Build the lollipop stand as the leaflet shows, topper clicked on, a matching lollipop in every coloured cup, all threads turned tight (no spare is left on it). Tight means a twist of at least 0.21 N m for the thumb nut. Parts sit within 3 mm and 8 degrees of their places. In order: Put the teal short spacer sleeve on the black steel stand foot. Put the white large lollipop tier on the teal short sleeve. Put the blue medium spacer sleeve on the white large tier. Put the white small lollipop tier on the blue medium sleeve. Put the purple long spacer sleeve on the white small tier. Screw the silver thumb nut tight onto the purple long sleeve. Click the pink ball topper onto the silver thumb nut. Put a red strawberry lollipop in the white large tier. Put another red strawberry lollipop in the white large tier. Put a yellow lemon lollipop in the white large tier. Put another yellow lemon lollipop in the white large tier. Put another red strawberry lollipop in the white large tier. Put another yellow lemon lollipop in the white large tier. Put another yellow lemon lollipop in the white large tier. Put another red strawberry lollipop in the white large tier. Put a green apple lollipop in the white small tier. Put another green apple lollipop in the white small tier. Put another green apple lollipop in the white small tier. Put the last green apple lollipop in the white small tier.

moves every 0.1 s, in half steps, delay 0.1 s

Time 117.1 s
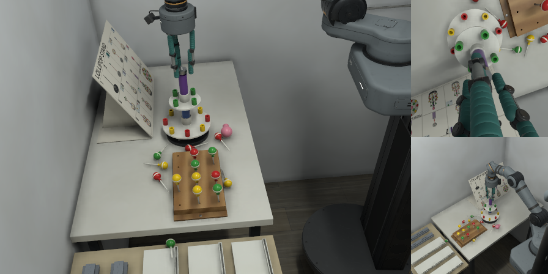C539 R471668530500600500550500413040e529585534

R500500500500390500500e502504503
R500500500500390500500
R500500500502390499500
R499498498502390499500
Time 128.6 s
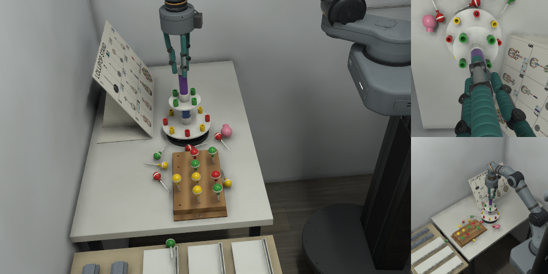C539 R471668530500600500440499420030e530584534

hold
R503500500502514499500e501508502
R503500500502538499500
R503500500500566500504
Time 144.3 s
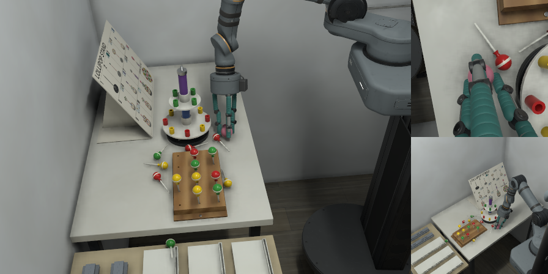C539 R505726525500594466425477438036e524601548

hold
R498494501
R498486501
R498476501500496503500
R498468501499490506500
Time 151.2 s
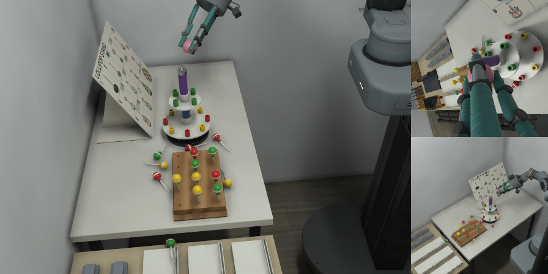C539 R477655547450564441455539580036e566588573

R492488506516478526500
R492488506517478527500
R493488505515478528500
R493486505516480526500e505516504
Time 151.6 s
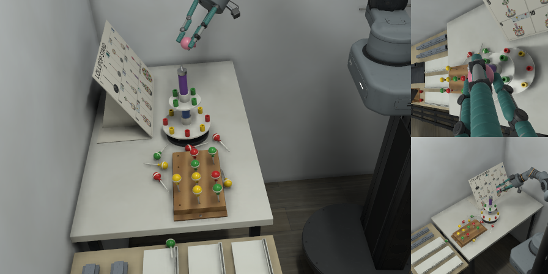C539 R475653548448561441436518575036e567590574

R497492502509488516500
hold
R500498500500500500500
hold
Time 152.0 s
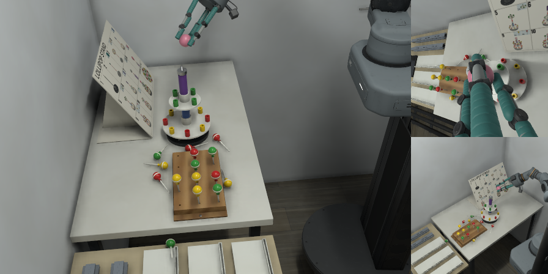C539 R474651548446559440428504569036e568592574

hold
R497496502508492511500
R493490505513482522500
R493486505517480527500
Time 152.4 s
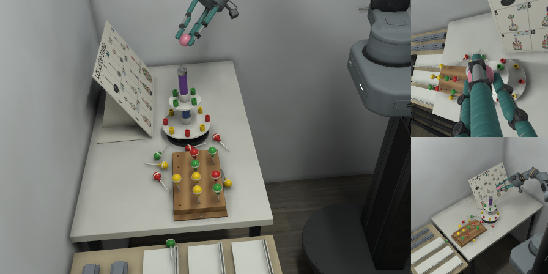C539 R474651548446559440426501568036e568592574

R492488506517480527500
R493488505519480526500
R492488506520480528500
R493488505518482529500
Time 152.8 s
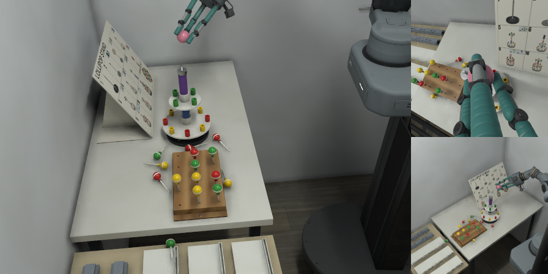C539 R472647550443556439419474552036e569594575

R495488506516484526500
R495488506515486521500
R495492503512488516500
R496496501508492511500
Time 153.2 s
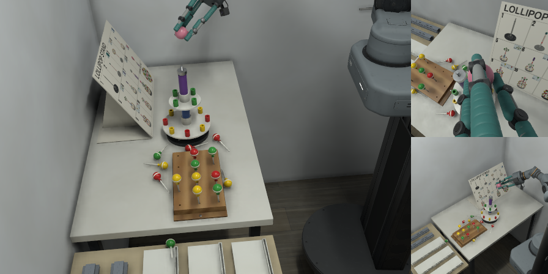C539 R471645551441553439420455539036e569596576

R498496501505496507500
R500498500502498503500
hold
hold
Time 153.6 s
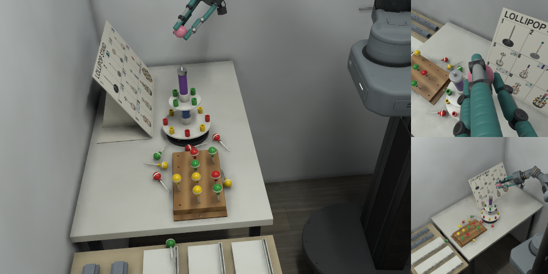C539 R470644551440552439421449534036e569597576

hold
B500501500
B498510500
B497524500
B496538500
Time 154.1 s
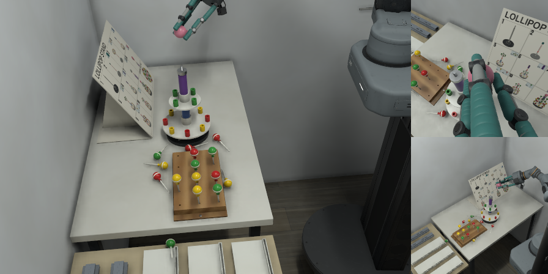C539 R471645550440552439421449534036e570597575

B495543500
B495539500
B497524500
hold
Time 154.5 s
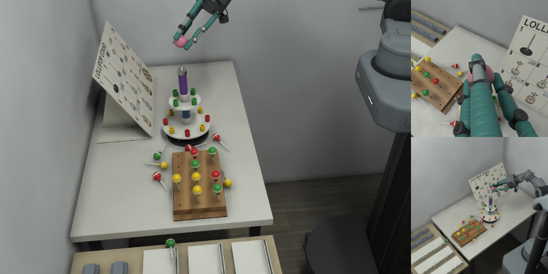C539 R472644532440552439421449534036e571597558

hold
R499502508
hold
hold
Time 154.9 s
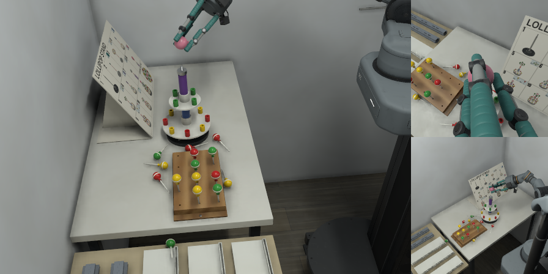C539 R472645532440552439421449534036e571597557

hold
hold
R501500502496502498500
R499500498494504495500
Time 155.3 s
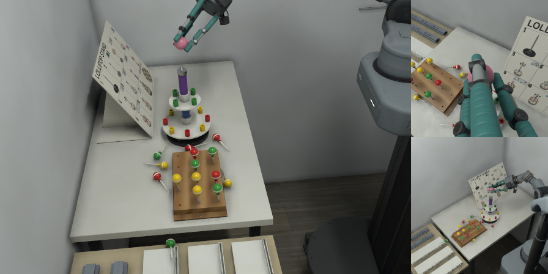C539 R472644531440552439421449534036e571597556

R499500498489508491500
R500500500482512488500
R500500500477516485500
R500500500474518481500
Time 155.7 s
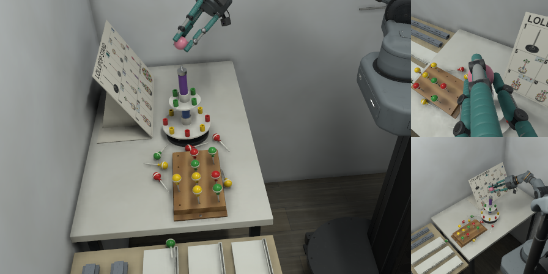C539 R472644531440550438420457543036e571597557

R499500498473518480500
R500500500472518481500
R500498500471516479500
R501498502471516479500
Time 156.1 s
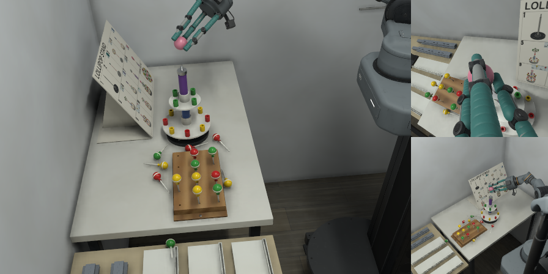C539 R472644531438546436423479560036e571596557

R499500498471516479500
R499502498473516480500
R500500500473516480500
R500498500472516478500
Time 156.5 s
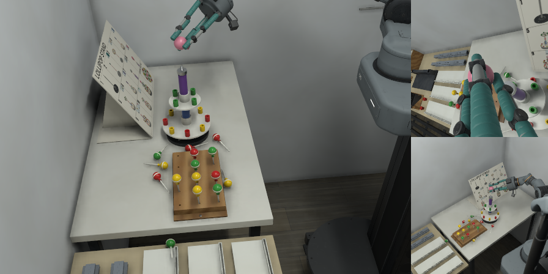C539 R472644531438542434429505570036e570596559

R500498500471514479500
R500500500471514479500
R500502500471514479500
R499500498472512478500
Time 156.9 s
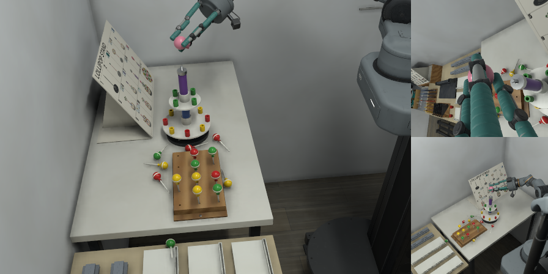C539 R472644531436537433440531574036e570596560

R500500500472512478500
R500500500472514478500
R500500500471512479500
R500498500471512479500
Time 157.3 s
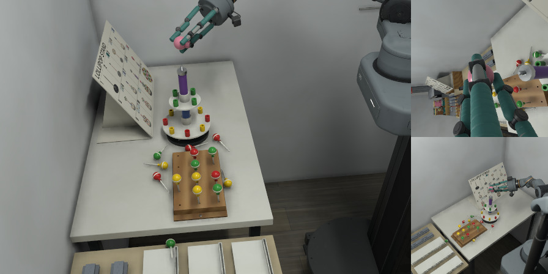C539 R472644531436533431455556570036e569596560

R500500500471512476500
R499500498471510476500
R499500498472510478500
R500500500471510479500
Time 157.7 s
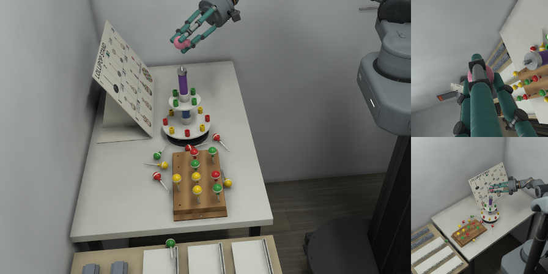C539 R472644531435529430471576558036e568596561

R500500500469510478500
R500500500471508476500
R500502500471508476500
R500502500471508476500
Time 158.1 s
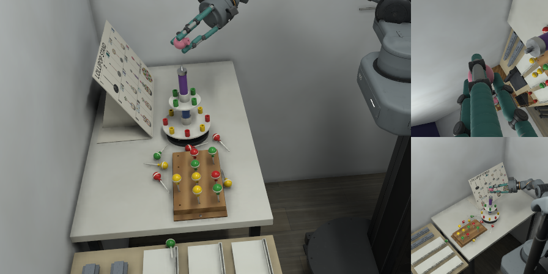C539 R471644531434524428489591541036e566597562

R500500500469508478500
R500500500471508476500
R500502500471508476500
R500500500471506476500
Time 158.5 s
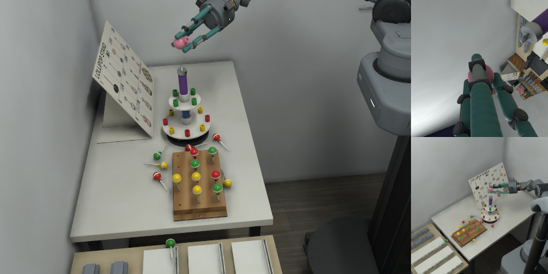C539 R472644531434520428508598519036e565598563

R500500500469506478500
R500502500469506478500
R500502500470506475500
R500502500470504475500
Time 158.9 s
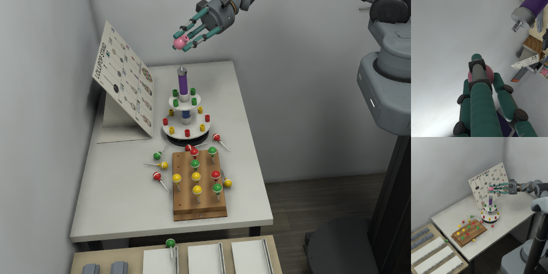C539 R471645531433515427525597496036e563599564

R500500500471504476500e493512505
R500502500471504476500
R500500500471504476500
R500500500471504476500
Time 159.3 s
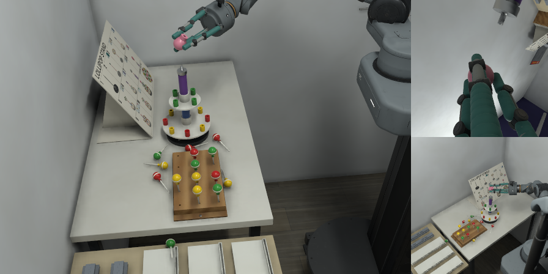C539 R471645531434510426542587475036e562600565

R500500500471502476500
R500502500470502475500
R500502500470502475500
R500502500471502476500
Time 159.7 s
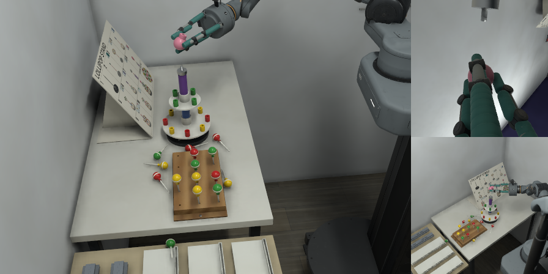C539 R471645531434506425556570456036e560602566

R500500500471500476500
R500500500470500475500
R499502498470500475500
R500502500471500476500
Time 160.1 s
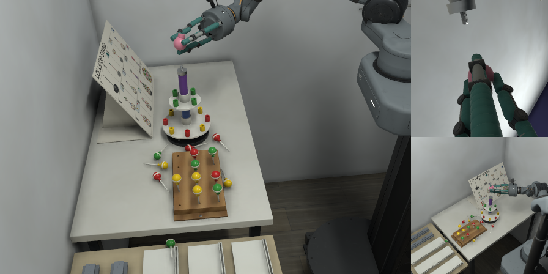C539 R471645531434501425567544441036e557604567

R500500500471498476500
R501500502470498475500
R500502500470498475500
R500502500471498476500
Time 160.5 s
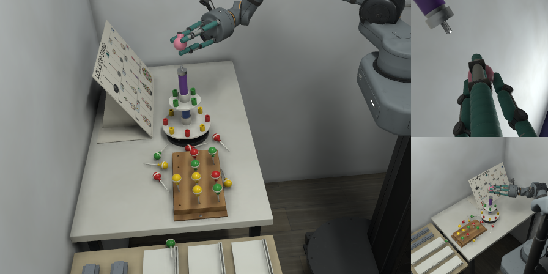C539 R471645531434497425573521435036e555605568

R499502498471498476500
R500502500471498476500
R500502500470496475500
R500504500470496475500
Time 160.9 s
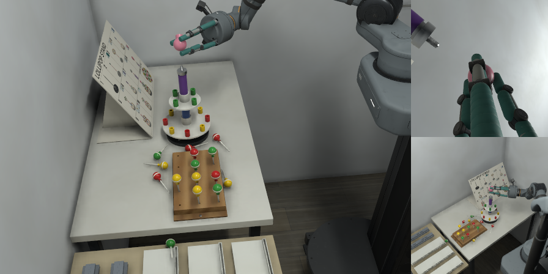C539 R471646531435491425576489435036e553608568

R500502500471496476500
R500502500471496476500
R500504500471494476500e496520501
R501504502471494476500
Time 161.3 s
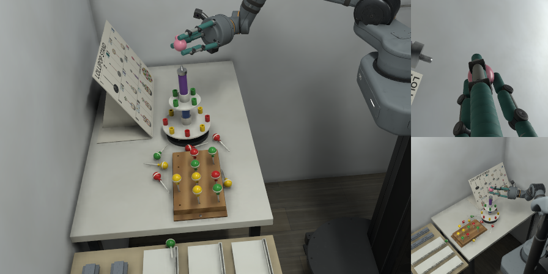C539 R471646531435487425574465442036e551610568

R501502502471494476500
R498502501471494474500
R499502498471492474500
R500502500471492476500
